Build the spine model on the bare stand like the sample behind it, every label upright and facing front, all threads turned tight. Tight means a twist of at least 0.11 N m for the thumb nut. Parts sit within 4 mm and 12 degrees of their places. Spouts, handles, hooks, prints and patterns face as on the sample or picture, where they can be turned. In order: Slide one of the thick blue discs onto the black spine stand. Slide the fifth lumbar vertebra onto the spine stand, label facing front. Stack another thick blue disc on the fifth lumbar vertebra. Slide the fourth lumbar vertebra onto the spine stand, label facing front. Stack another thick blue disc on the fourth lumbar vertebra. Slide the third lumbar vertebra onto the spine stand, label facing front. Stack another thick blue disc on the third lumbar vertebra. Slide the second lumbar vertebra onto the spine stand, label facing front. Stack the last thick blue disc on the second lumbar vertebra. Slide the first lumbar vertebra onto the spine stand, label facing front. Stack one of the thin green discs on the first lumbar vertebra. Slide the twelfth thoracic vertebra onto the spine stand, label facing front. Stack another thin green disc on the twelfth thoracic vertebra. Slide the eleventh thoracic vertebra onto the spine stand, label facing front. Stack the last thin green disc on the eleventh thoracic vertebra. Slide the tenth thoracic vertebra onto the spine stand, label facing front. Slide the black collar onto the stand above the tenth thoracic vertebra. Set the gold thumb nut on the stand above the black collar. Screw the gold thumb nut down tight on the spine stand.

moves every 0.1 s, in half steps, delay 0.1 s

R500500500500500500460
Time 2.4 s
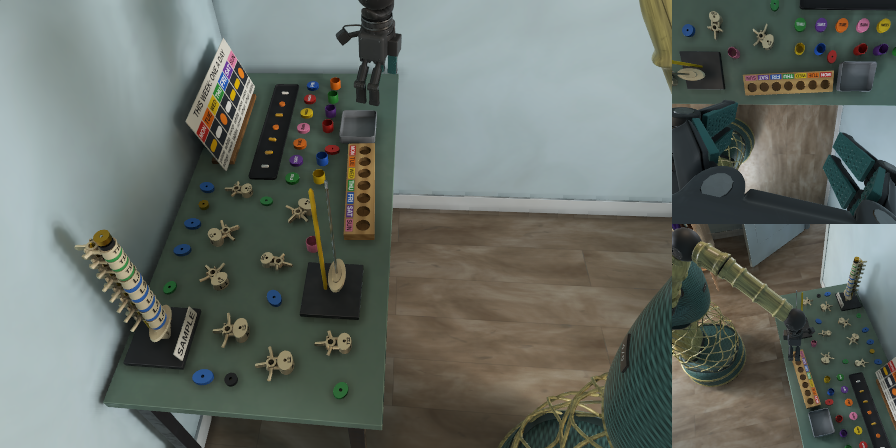C550 R511673496499600500539500592112e588563420

R496502495501498502460
R492508488501496502460
R483518477501492504466
R473530465502488509500
R461542452505484512500
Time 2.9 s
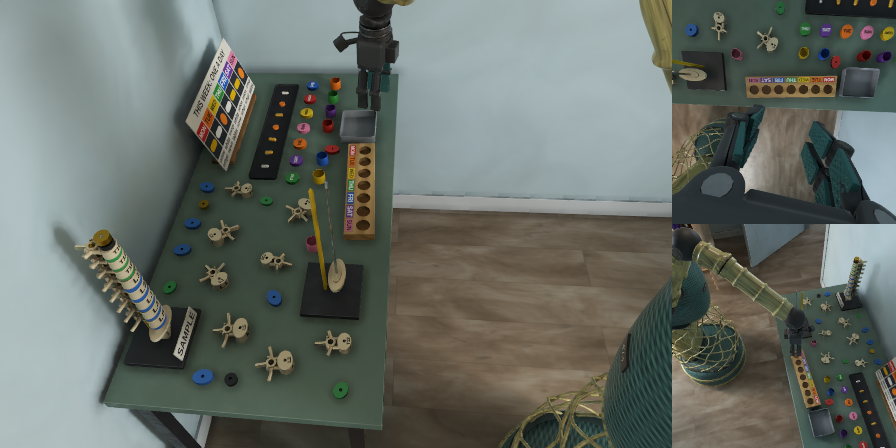C550 R507677491495600501534500594060e588563419

R452552441505478515500
R446558433503474516500
R444560432503474516500
R443562433501472517500
R442560432501470517500
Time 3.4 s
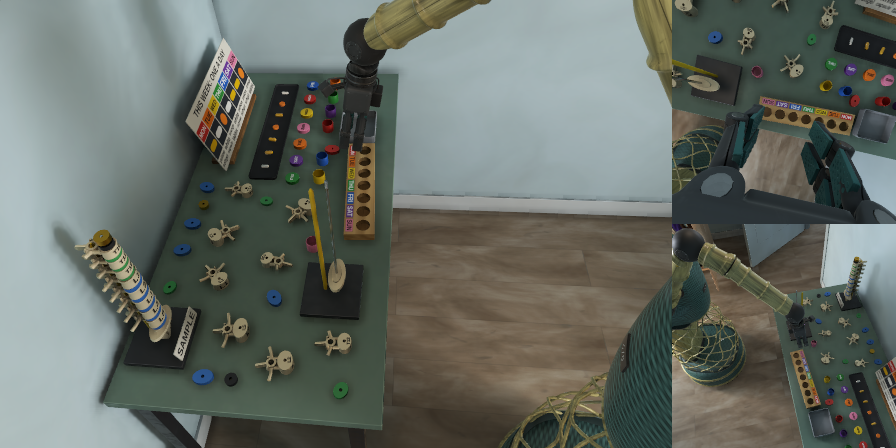C550 R492693473481598502511500599060e585566421

R442560432500470518500
R439558431499470517500
R439560431499468517500
R437560433496466517500
R437558433496466517500
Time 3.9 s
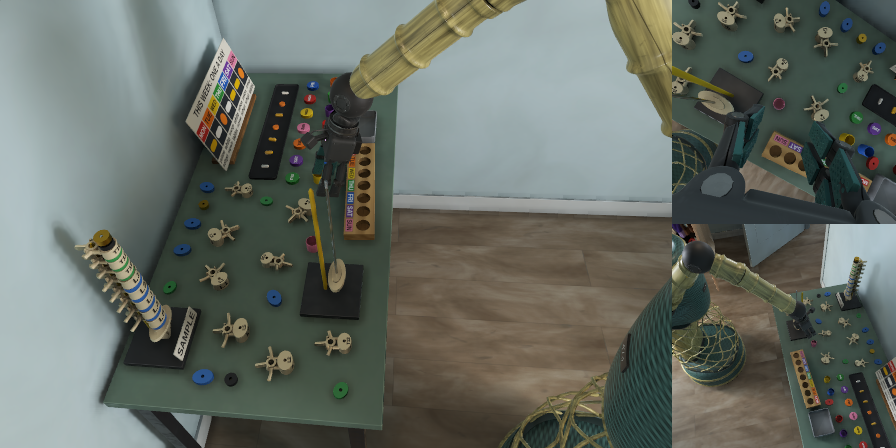C550 R475710454467594494481500598060e579575432

R439558434496468517500
R437558433493468516500
R437558433492468515500e467576560
R440560436492470515500
R442562432492470515500
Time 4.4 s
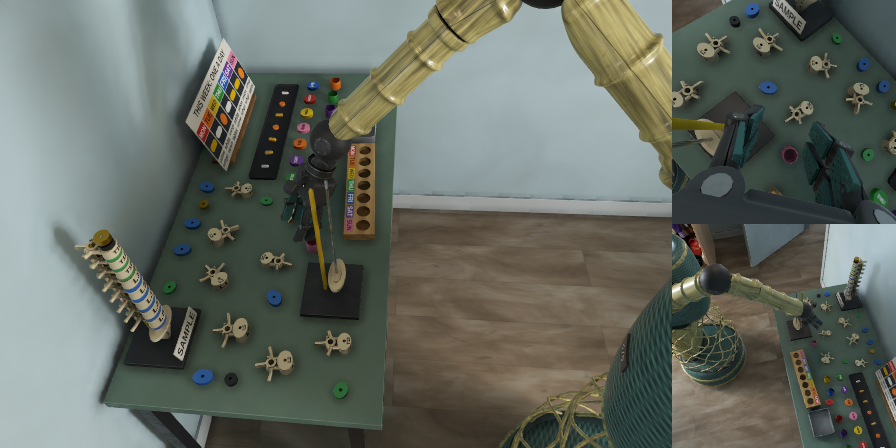C550 R456728434459588476450500586060e570594446

R446562433492474515500
R448562436489478515500
R455558441489480515500
R464552452490484513500
R473542462491488511500
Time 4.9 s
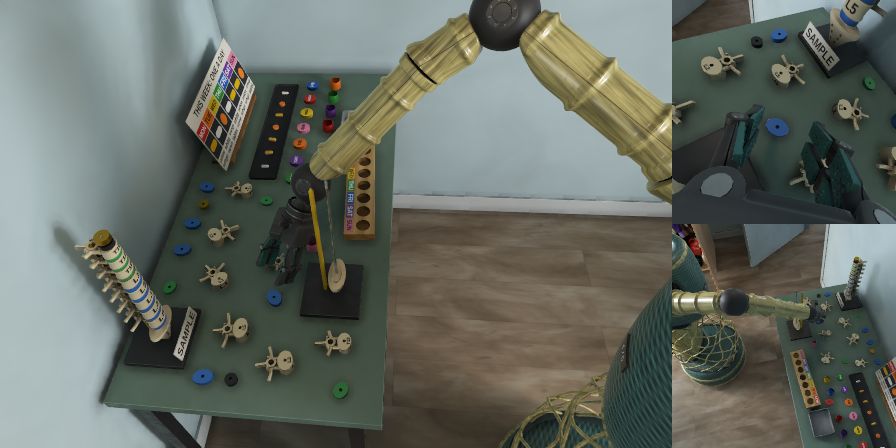C550 R445742419455581462435500576060e561618458

R483534470492492509500
R489522483495494507500
R496512493495496504500
R499504498
R500502500
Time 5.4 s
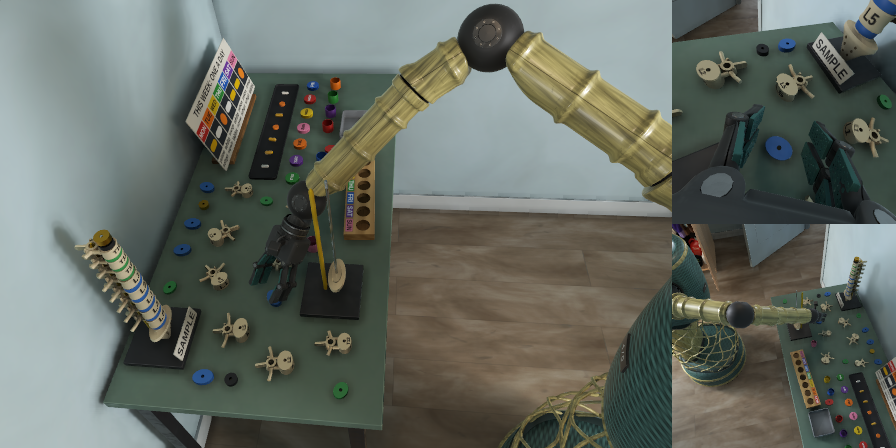C550 R442748415454577456431500573060e560629462

hold
hold
hold
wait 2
R498506501
R497512503
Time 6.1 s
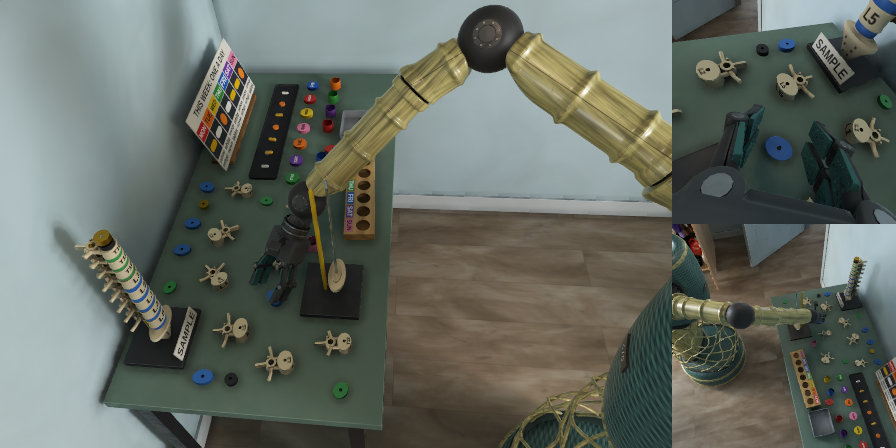C550 R442749415454577456431500573060e560630463

R497524503501502502500
R494532500
R497532497
R497524497
R499516498
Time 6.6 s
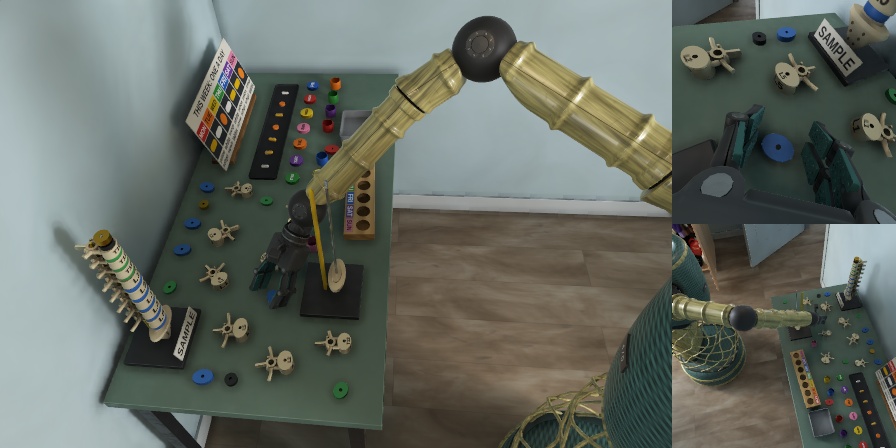C550 R441756415453577456432500573060e558635463

R499506498
R499500498
hold
R500500500
hold
R500500500500500500475
hold
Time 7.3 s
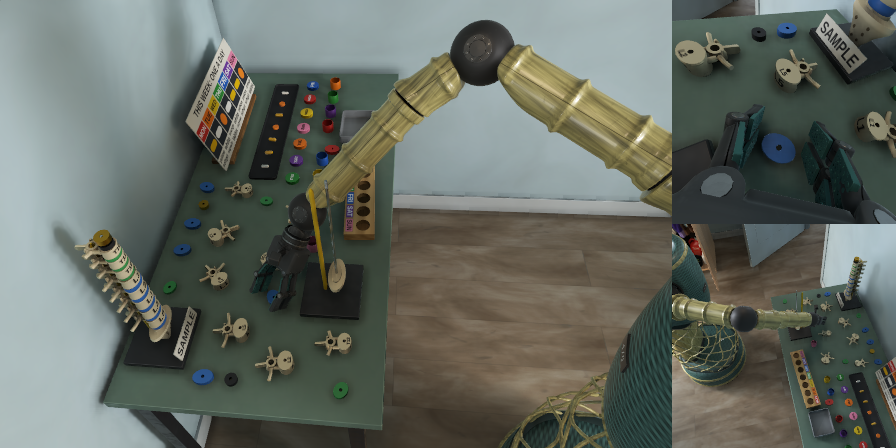C550 R441757415453577457432500573060e558636463

hold
hold
hold
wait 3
R502498499
R502490499
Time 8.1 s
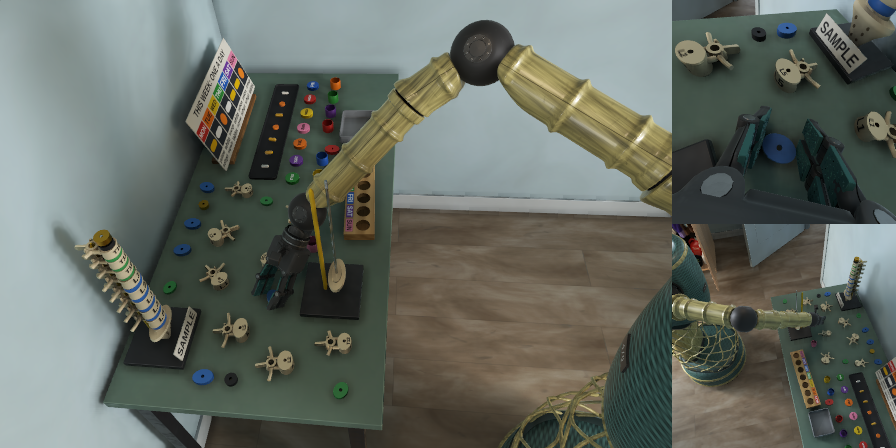C550 R441757415453577457432500573044e558636463

R500480500
R500468500
R500464500
R500472497
R500484497
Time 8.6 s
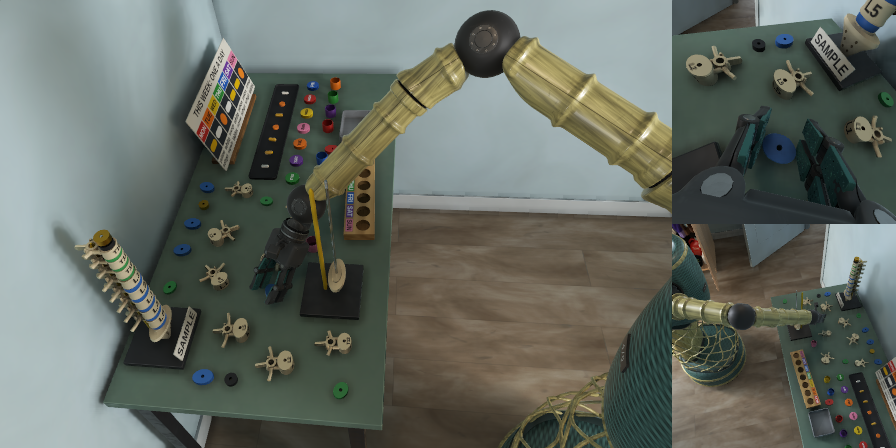C550 R441749415452577457432499573044e559630462

hold
hold
hold
hold
Re504508507
Re508520519
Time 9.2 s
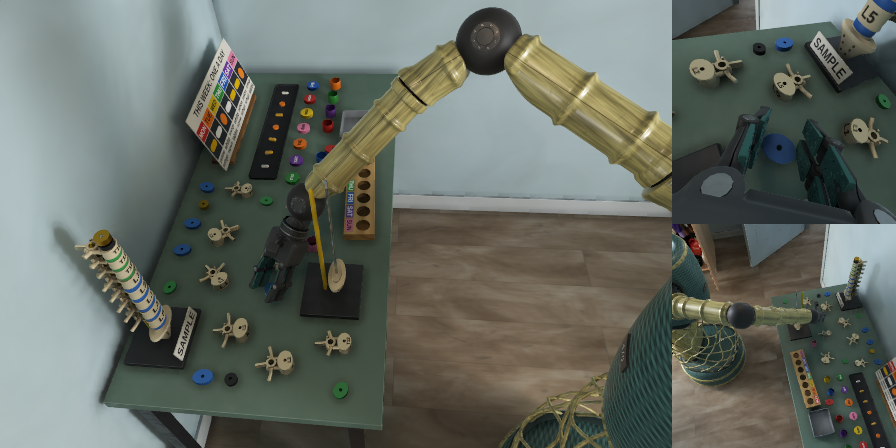C550 R441749415453577457432500573044e560631463

Re514524525
Re516528528
Re515530527
R500498500e515532527
R499498498e515534527
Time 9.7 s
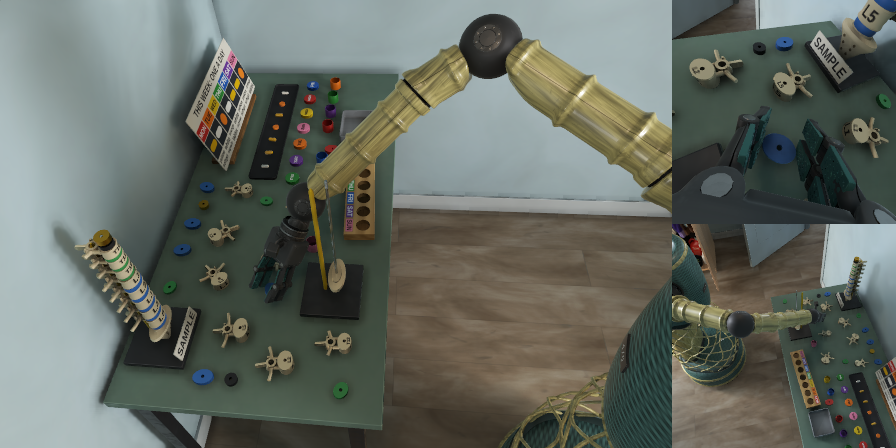C550 R441749415453577457432500573044e563638470

Re515538527
Re518538527
Re518544527
Re516546525
R500498500e521550527
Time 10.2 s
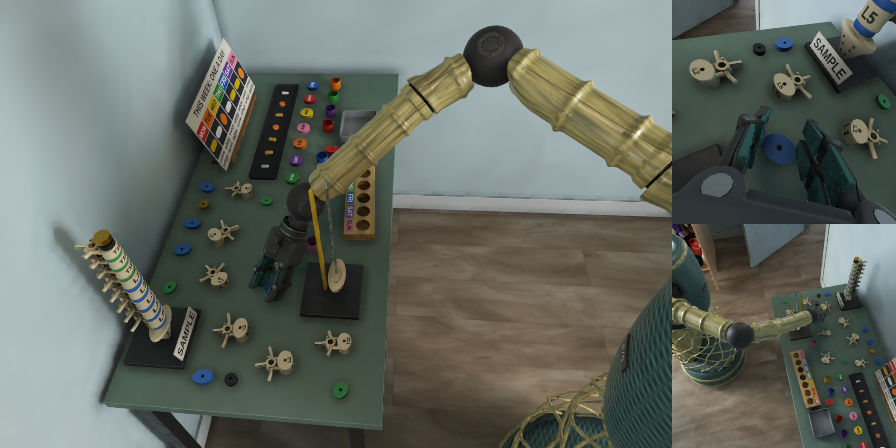C550 R441749415453577457432500573044e568649477

Re519554526
Re521556524
Re514544517
hold
hold
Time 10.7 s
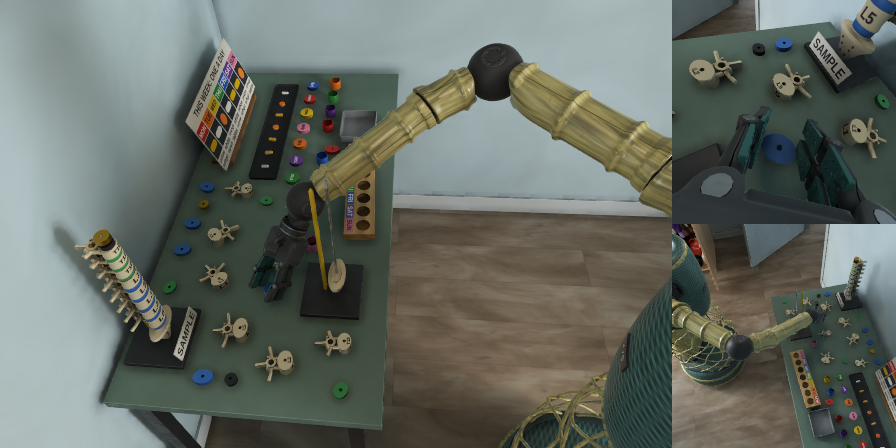C550 R441749415453577457432500573044e571660482

hold
hold
hold
R501490502
R503480503500502500500
R506462508500504500500
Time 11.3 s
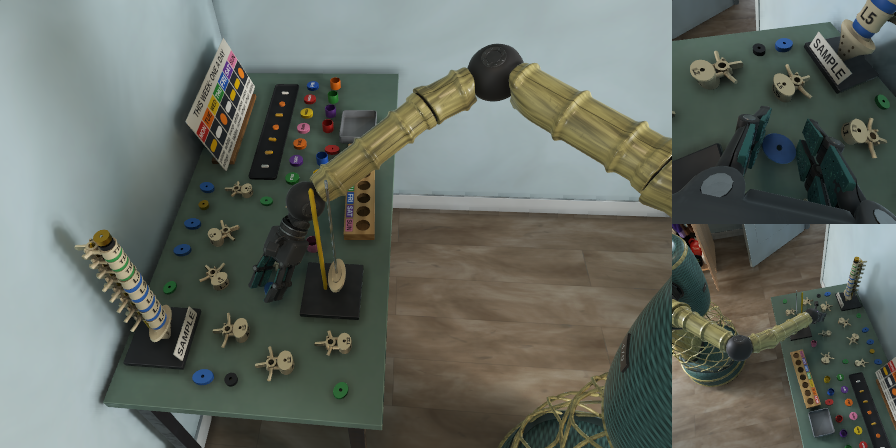C550 R441747415453577457432500574044e572659482

R509446511500506500500
R513426515500508500500e525448510
R514410520502510499500e530440511
R513402521502510499500e531436508
R511400519500510500500e531434505
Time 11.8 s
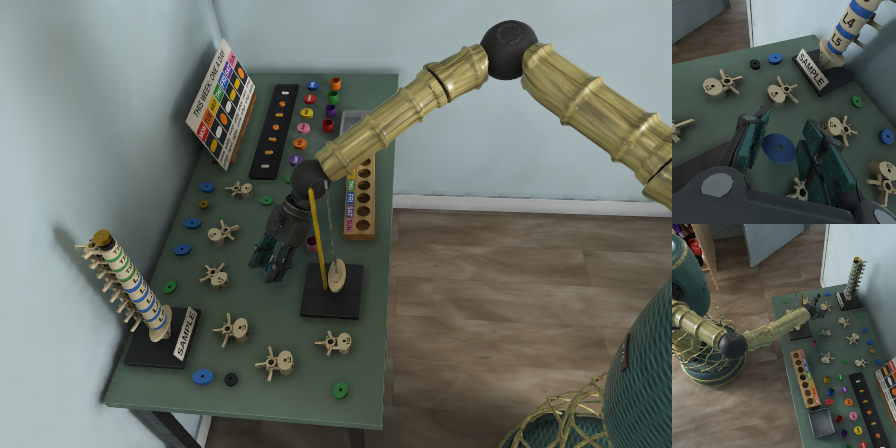C550 R444728419449577461438499579044e579643485

R510402518499510498500e532440504
R509398516499510498500e530442501
R506398513500510500500e527444498
R506396510501510502500e525444495
R508396506502510499500e526444494
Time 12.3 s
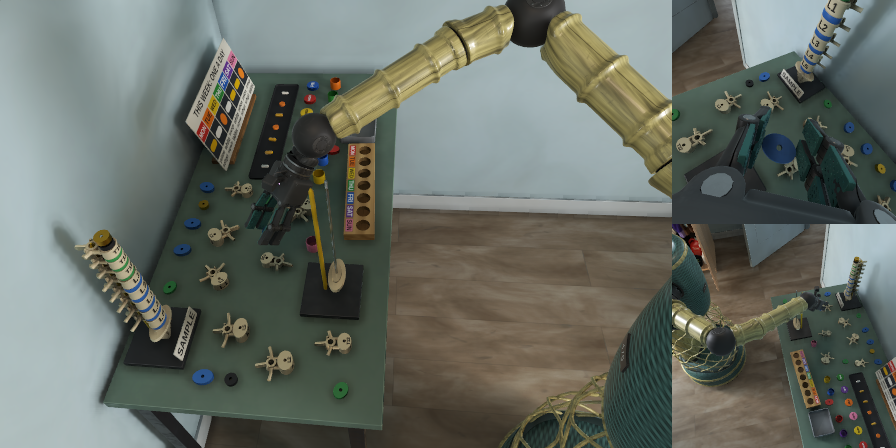C550 R446700424445576465446500584044e588627485

R512398505502512499500e529442491
R523402499500514500500
R535406491500516500500
R551414486500520500500
R565426481500524500500e564416482
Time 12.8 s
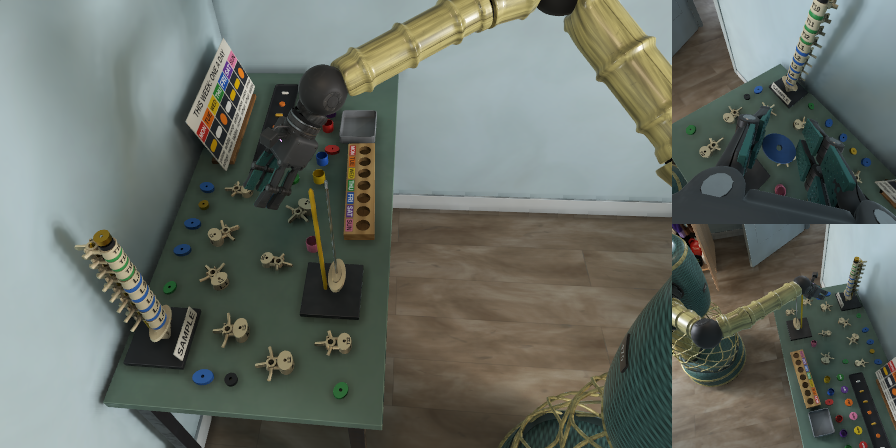C550 R453673424441576473458500591044e599608481

R574438482502526499500e568422481
R578448483502526499500
R569460486500522497500
R559468489500518497500
R546478492500514497500e539466488
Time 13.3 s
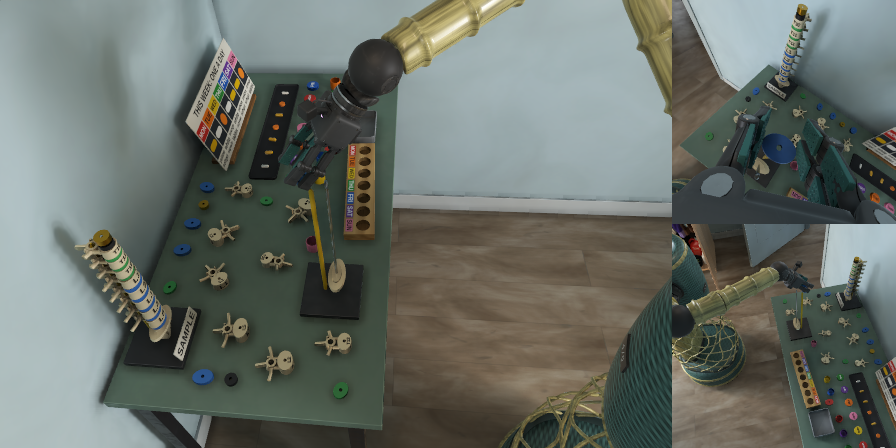C550 R474657419436576488482500598044e617589476

R535484494500510500500e528478492
R520490496500506500500e518486493
R509496498500504500500e507494496
R502498499
hold
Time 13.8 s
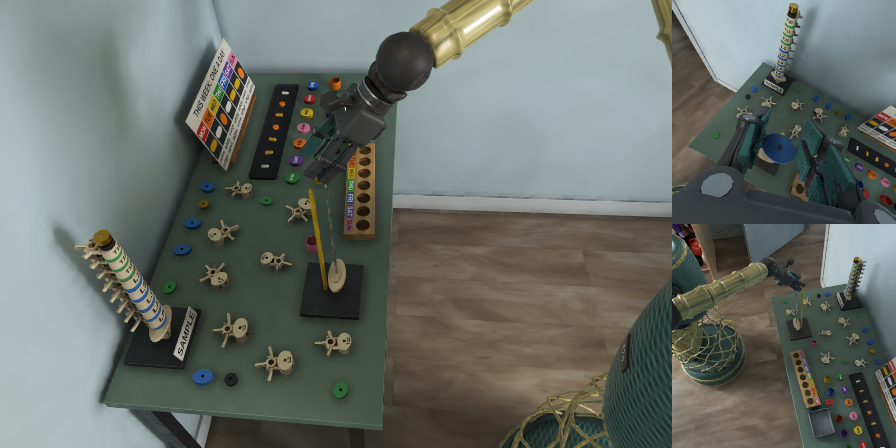C550 R480655419436576492488500599044e622585474

hold
hold
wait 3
R500506497
R500512497
R500518500
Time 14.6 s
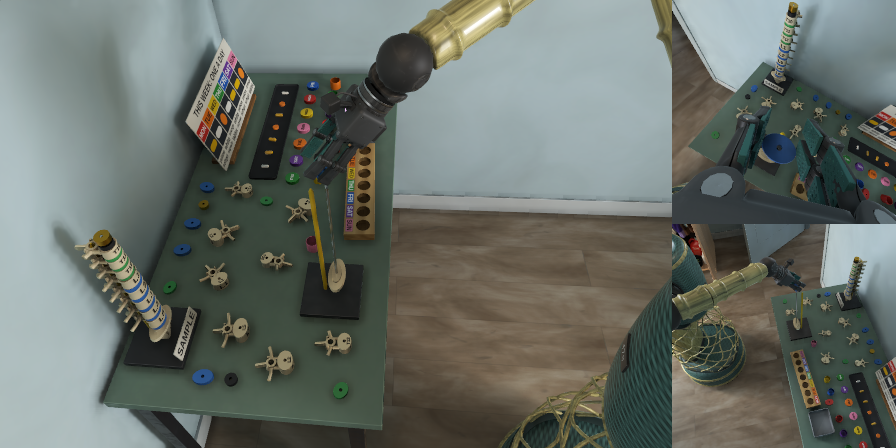C550 R480656418436576492488500599044e622585474

R500522500498500501500
R500520497
R500516497
R500510500
R500504500
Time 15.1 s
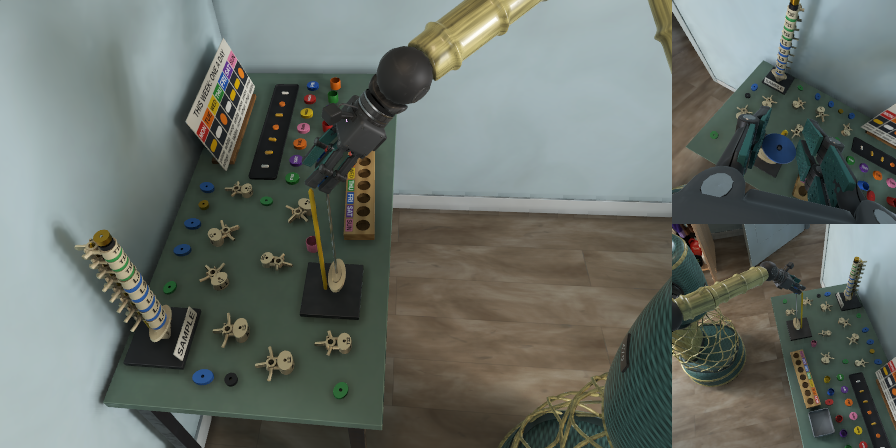C550 R480661418435576492488501599044e621586474

hold
hold
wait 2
R500508500
R500520500
R499538498e488508502
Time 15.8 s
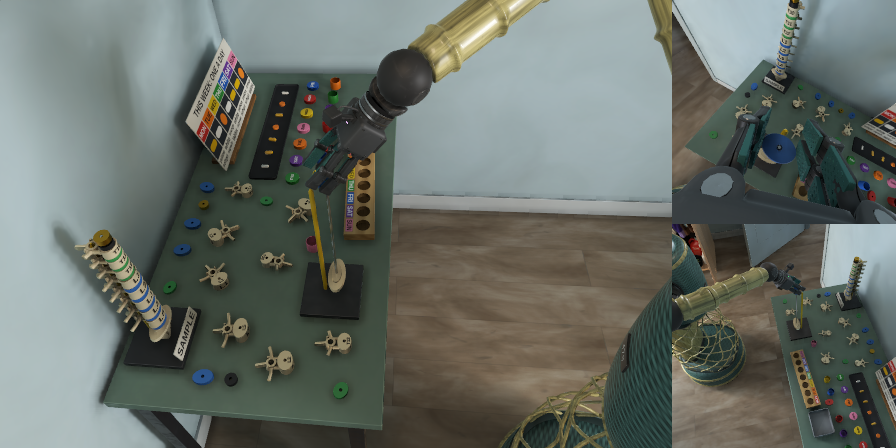C550 R480663419435576492488500599044e620586474

R500552497e483510501
R502570499e477510501
R502584499e469512500
R500592500e464518501
R502600499e460528505
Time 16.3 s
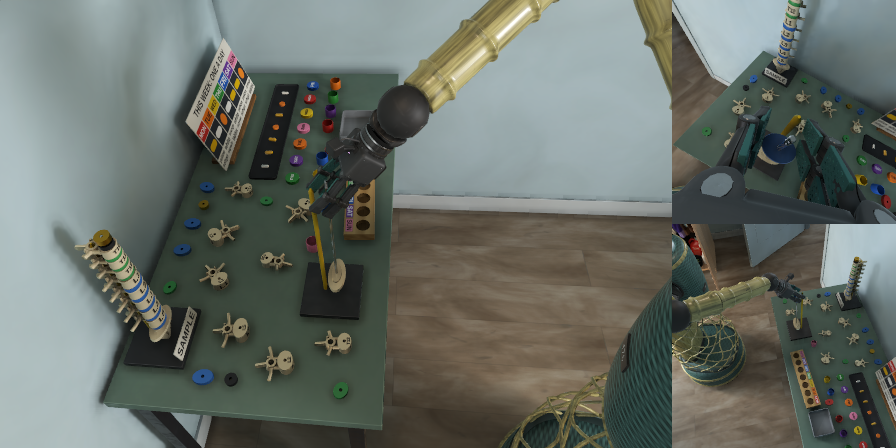C550 R480684419435576492488500599044e613589475

R502602499e457538511
R500600500e456550519
R502600499e458564528
R502600499
R502598499
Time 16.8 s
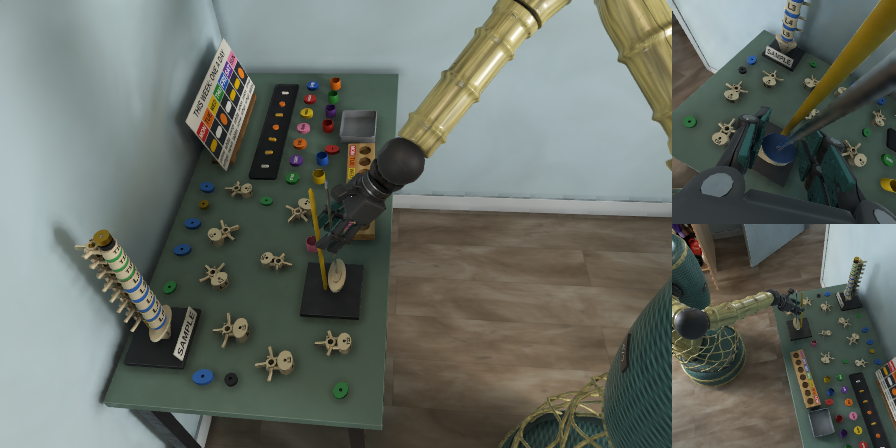C550 R480715419435576492488500599044e601605480

R502592499
R502576499
R502562499
R502548499
R502534499
